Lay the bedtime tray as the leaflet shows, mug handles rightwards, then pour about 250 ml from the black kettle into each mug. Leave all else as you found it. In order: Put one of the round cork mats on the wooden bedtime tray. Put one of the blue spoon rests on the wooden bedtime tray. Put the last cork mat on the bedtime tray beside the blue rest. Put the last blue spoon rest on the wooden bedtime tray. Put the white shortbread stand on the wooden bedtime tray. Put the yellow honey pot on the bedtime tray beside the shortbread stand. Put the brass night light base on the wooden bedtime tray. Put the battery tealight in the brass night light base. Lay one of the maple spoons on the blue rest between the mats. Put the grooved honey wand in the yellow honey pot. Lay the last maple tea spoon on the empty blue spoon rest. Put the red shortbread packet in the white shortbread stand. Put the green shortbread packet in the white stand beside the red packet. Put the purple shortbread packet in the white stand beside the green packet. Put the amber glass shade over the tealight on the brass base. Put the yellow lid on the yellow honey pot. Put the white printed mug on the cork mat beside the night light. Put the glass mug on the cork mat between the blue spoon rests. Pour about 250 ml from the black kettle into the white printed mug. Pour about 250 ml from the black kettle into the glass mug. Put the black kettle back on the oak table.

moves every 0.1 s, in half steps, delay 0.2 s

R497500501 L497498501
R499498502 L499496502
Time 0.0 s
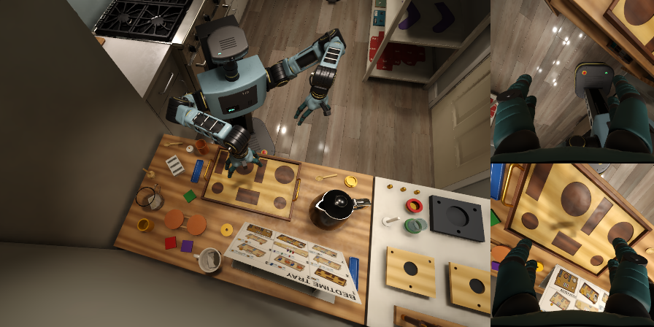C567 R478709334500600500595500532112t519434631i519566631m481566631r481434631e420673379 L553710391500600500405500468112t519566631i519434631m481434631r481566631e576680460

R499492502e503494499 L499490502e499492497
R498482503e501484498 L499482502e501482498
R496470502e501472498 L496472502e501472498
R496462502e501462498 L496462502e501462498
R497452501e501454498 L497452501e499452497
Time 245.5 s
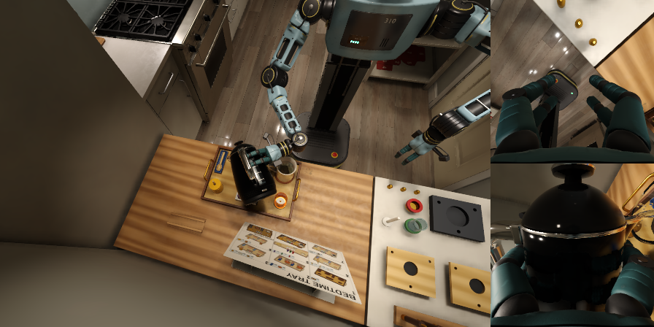C567 R483705334408503462495598521112t518435630i519571628m481575625r481428627e514691429 L644723344493600496413492451047t519532630i519469631m481469631r481531631e711645387

R504496498506500501500
R506498494514500504500
R506496490520500505500
R507488488527500505500
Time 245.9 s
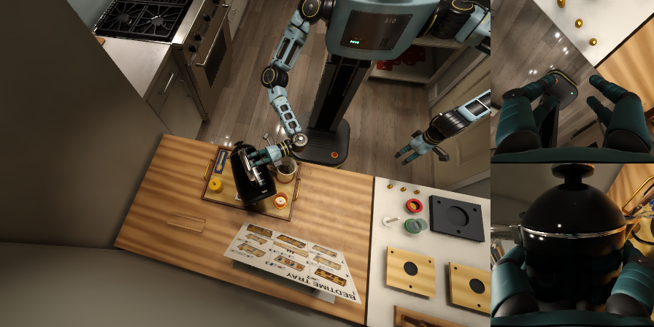C567 R483705333408504462494597525112t518435630i519571628m481575625r481428627e515691428 L644723344493600496413492451047t519532630i519469631m481469631r481531631e711645387

R507476488529500506500
R505476491520500505500
hold
R503486502
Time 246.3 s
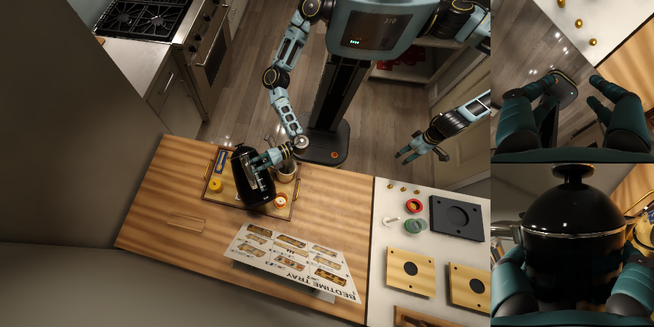C567 R484704331407507463489589544112t518435630i519571628m481575625r481428627e516689425 L644723344493600496413492451047t519532630i519469631m481469631r481531631e711645387

hold
hold
hold
hold
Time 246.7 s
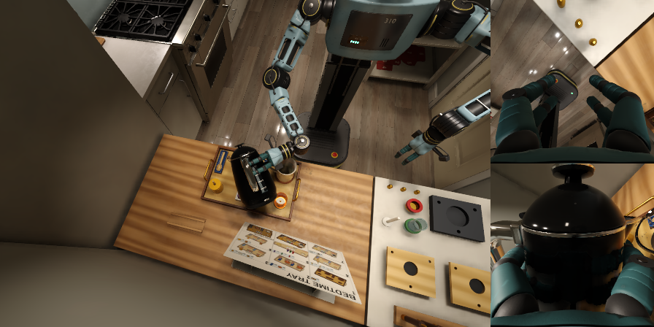C567 R484704330407507463488588546112t518435630i519571628m481575625r481428627e516688424 L644723344493600496413492451047t519532630i519469631m481469631r481531631e711645387

hold
hold
hold
hold
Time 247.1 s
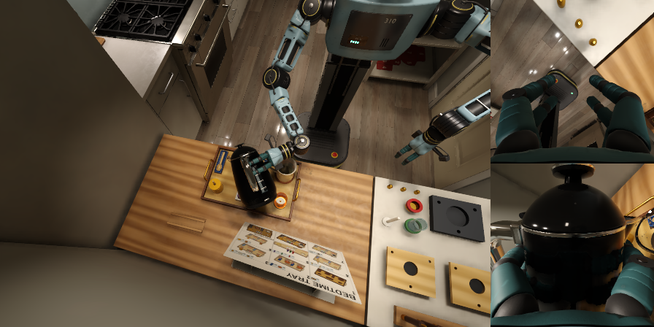C567 R484704330407507463488588546112t518435630i519571628m481575625r481428627e516688424 L644723344493600496413492451047t519532630i519469631m481469631r481531631e711645387

hold
hold
hold
hold
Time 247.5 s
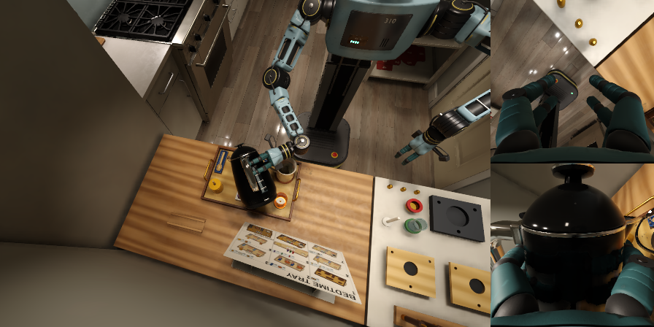C567 R484704330407507463488588546112t518435630i519571628m481575625r481428627e516688424 L644723344493600496413492451047t519532630i519469631m481469631r481531631e711645387

hold
hold
hold
hold
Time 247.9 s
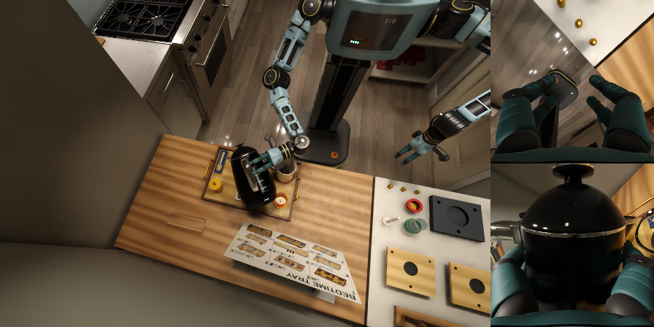C567 R484704330407507463488588546112t518435630i519571628m481575625r481428627e516688424 L644723344493600496413492451047t519532630i519469631m481469631r481531631e711645387

hold
hold
hold
hold
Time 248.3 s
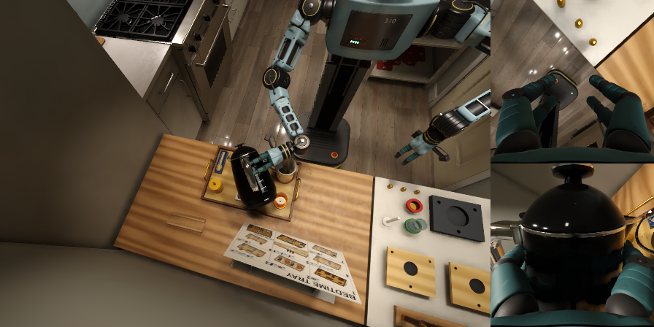C567 R484704330407507463488588546112t518435630i519571628m481575625r481428627e516688424 L644723344493600496413492451047t519532630i519469631m481469631r481531631e711645387

hold
hold
hold
hold
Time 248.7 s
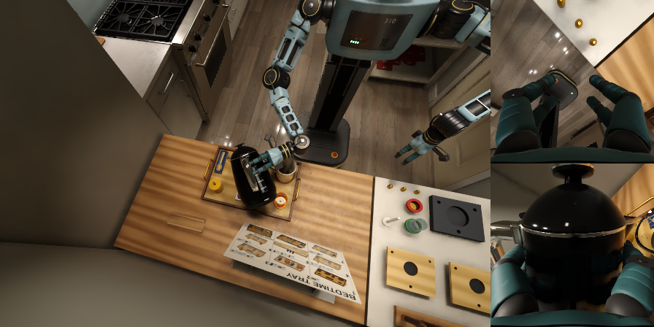C567 R484704330407507463488588546112t518435630i519571628m481575625r481428627e516688424 L644723344493600496413492451047t519532630i519469631m481469631r481531631e711645387

hold
hold
hold
hold
